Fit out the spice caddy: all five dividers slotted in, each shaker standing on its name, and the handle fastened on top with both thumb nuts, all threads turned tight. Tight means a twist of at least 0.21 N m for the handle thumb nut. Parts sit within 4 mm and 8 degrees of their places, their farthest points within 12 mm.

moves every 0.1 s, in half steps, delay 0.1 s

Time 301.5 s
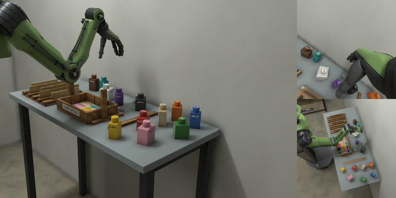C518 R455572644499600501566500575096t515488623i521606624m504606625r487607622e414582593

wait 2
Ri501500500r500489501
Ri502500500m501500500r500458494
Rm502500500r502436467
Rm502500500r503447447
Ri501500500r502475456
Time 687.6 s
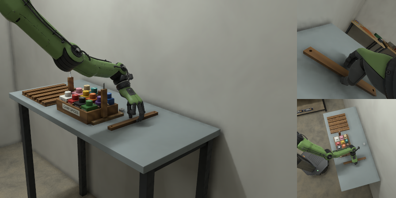C518 R490631585501600499571499429040t515520624i524574625m507575625r490541566e427557549

hold
hold
Rt500504500i500496500m500496500
Rt500505500i500495500m500495500
Rt500505500
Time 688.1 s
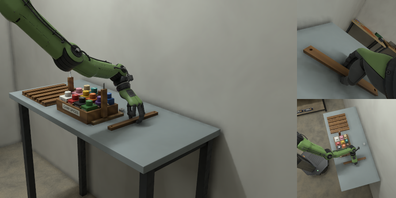C518 R490632585501600500571500429037t515521624i524573625m507573625r490541566e426557550

Rt500504500i500495500m500495500
Rt500504500i500495500m500495500
Rt500504500i500495500m500495500
Rt500504500i500495500m500495500
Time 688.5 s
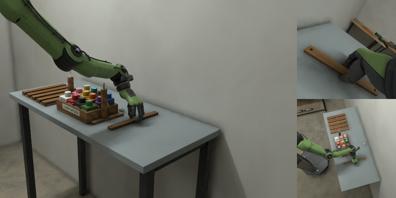C518 R490632585501600500571500429026t515526624i524566625m507567625r490541566e426557550

Rt500499500i499500500m500498500
Rt500504499i499498499
Rt501509498i499497499m499498499r500500498
Rt501513497i499495499m499496498r500500497
hold
Ri499493498m500494498r500500497
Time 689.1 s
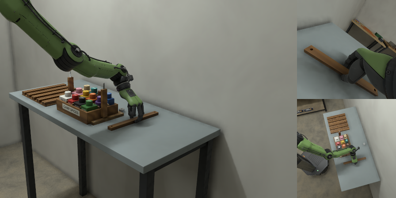C518 R490632585501600500571500429022t515528624i523565625m506565625r490541564e426557550

Rr500500497
hold
Rr500500497
R499488502498500499500
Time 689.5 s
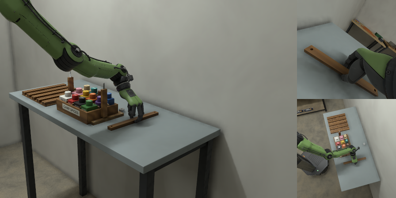C518 R490632585501600500571500429022t515528624i523564625m506564625r490541560e426557550

R499474502497500498500
R500462500495500497500t501512497r500501498
R498458499495500497500
R497458501495500497500
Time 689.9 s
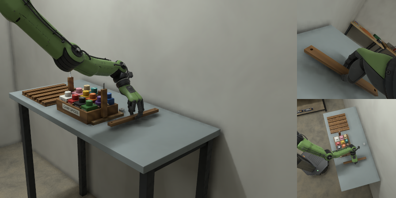C518 R490627585502600497570497429022t515528624i523564625m506564625r490541558e427557548

R497464501497500498500t500512497i500494499r500501499
R500480500
R500492500
R500498500500500500500
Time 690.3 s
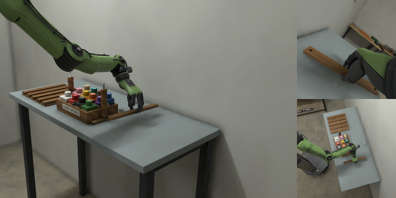C518 R490621585504600495570494429022t515528624i524564626m506565625r490542557e429556546

hold
R499498502
R498484503498500499500
R494468506497496498500
R487452514497488498500
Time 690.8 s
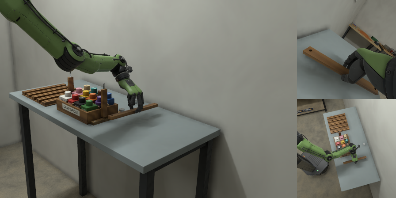C518 R490620585504600495570494429022t515528624i524564626m506565625r490542556e429556546

R478444526496478500500
R469444537497470501500
R463448543498464503500
R459454546498462503500t502512497i499494498r500501499
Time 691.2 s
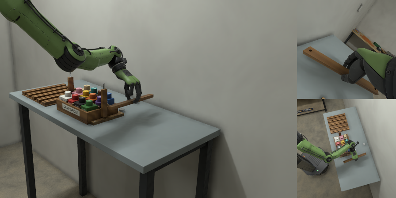C518 R486610590505600493580492440022t515528624i524564626m506565625r490542556e430555542

R458456548500460504500
R455462545500460504500
R452464546500462504500
R452464546501462503500
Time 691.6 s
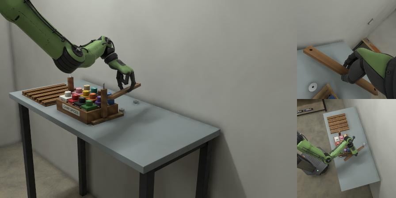C518 R478600599505600494593493464022t515528624i524564625m506565625r490543556e429556539

R450464545501460503500
R449466544501460503500
R447468543501462503500
R449470540501466503500
